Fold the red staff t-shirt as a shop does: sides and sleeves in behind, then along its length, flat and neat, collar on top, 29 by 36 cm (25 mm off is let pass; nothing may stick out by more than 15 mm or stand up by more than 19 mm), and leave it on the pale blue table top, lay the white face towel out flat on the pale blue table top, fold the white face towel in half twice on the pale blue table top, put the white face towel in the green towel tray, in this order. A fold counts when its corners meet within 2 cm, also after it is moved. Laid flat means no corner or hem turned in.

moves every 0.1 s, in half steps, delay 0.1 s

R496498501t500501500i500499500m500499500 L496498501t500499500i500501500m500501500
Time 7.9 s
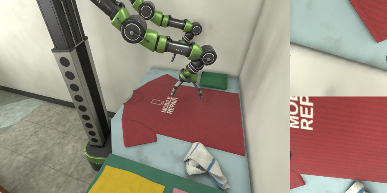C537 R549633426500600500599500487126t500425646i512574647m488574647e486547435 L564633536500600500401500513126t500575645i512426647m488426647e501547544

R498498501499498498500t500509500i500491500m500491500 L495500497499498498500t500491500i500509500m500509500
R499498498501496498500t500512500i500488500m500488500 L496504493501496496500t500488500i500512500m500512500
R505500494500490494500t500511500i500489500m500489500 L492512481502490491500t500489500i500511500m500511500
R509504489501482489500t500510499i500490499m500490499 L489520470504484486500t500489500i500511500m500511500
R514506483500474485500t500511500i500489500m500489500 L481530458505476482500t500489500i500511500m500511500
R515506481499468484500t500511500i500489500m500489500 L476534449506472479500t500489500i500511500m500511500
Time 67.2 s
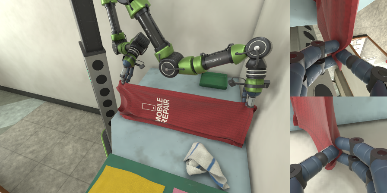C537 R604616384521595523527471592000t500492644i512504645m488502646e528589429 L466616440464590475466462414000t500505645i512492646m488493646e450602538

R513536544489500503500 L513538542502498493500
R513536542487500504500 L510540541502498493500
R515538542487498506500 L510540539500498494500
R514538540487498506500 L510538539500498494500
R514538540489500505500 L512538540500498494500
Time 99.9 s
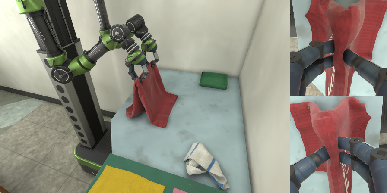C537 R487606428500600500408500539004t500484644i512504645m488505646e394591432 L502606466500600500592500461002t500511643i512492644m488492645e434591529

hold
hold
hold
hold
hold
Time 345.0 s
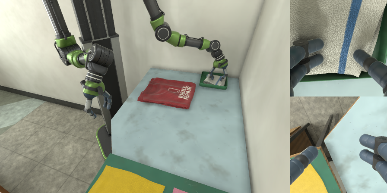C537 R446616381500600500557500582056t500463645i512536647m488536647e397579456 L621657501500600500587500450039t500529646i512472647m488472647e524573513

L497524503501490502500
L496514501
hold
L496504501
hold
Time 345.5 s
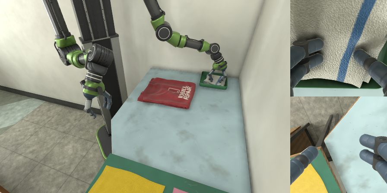C537 R446616381500600500557500582056t500463645i512536647m488536647e397579456 L621661502499600500590501456040t500529646i512472646m488472647e526572512

hold
Lt500500499
L496500501
L497500503
L495500506
L494502508
L492502509t500500501
L490502509
L491502511
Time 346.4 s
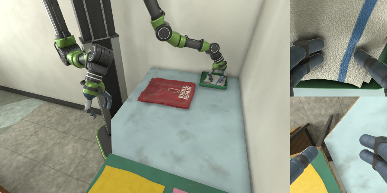C537 R446616381500600500557500582056t500463645i512536647m488536647e397579456 L621661502499600500590501456040t500529645i512473646m488473646e525572513

Li500498501
hold
Li500497501
Lm500498501
Lt500498500m500497501
Li500496501
hold
L497502503
L499502502i500496501m500497501
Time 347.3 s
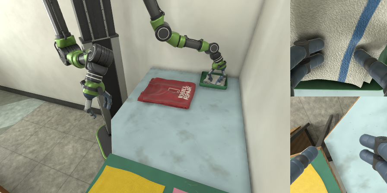C537 R446616381500600500557500582056t500463645i512536647m488536647e397579456 L620661503499600500590501456039t500529646i512473647m488473647e525573513

L500502500m500496500
L502502499t500499499
L504502501
L504502501i500497500
hold
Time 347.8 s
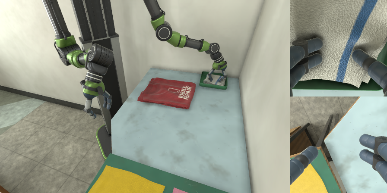C537 R446616381500600500557500582056t500463645i512536647m488536647e397579456 L621661503498600500590502456040t500527645i512470647m488470646e526572513

L502500501t500502501i500499500m500500501
hold
Lt500503501i500501500m500501500
Lt500503501m500502500
Lt500504501i500502500
Lm500503500
Lt500504501i500503500
Lt500504501
Li500503499m500503499
L500498500t500504500
Li500503499
Lm500502500
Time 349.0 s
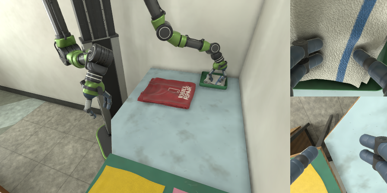C537 R446616381500600500557500582056t500463645i512536647m488536647e397579456 L621661503498600500590502456040t500529646i512472646m488472646e527572513

hold
hold
Li500502500
Lt500502501
hold
Lt500501501m500501500
hold
hold
Lt500501500i500501501
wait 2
Lt500501500i500501500
Lm500501500
Lm500501500
Lt500500499i500500499m500500501
Lt500500499m500500501
Lt500500499m500501500
L499498502t500500501m500500499
Lt500500501
L499498504
L502500506
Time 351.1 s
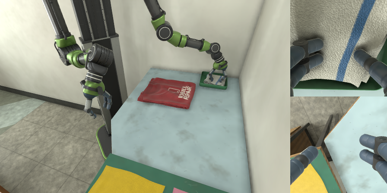C537 R446616381500600500557500582056t500463645i512536647m488536647e397579456 L622661503498600500590502456040t500529645i512472646m488472646e527572513

L504500507
L504500507
L504500507
L504500507
hold
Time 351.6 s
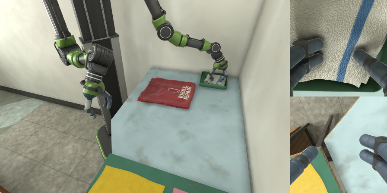C537 R446616381500600500557500582056t500463645i512536647m488536647e397579456 L623661504498600500590502456040t500529646i512472646m488472646e528571513

L502498506i500500501
L501498504m500500501
hold
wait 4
L499494502
L498488501
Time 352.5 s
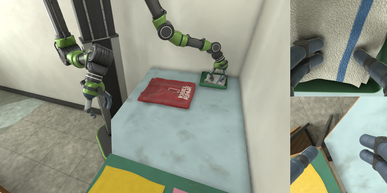C537 R446616381500600500557500582056t500463645i512536647m488536647e397579456 L623661505498600500590502456040t500529646i512472647m488472647e529571513

L498478501
L497472497m500500499
L497474497
hold
hold
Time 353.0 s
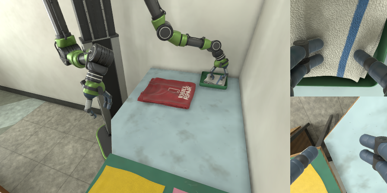C537 R446616381500600500557500582056t500463645i512536647m488536647e397579456 L623657504498600500590502456040t500529646i512472647m488472646e527572513

hold
hold
L490494486501500504500t500495500i500505500m500503501
L481490472505500509500i500506500m500510501
L476490463505500511500t500495500i500506500
L476492463505500511500t500495500i500506500m500506500
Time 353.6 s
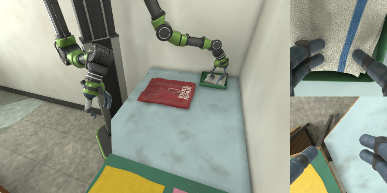C537 R446616382500600500557500582056t500463645i512536647m488536647e397579456 L622656502496600501590504456034t500526646i512475647m488475647e526572512

L481494470502500508500t500495500i500505500m500503500
L488494481502500506500t500495499i500505499m500504499
L493496490t500487495i500511496m500511496
Lt500499500i500501500m500500499
hold
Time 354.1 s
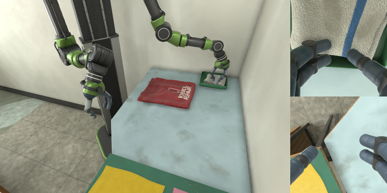C537 R446616381500600500557500582056t500463645i512536647m488536647e397579456 L619655497491600504589510456016t500518644i512484646m488485646e526572510

Lm500495502
Lm500497501
Li500499500
hold
L498500501
L496504501
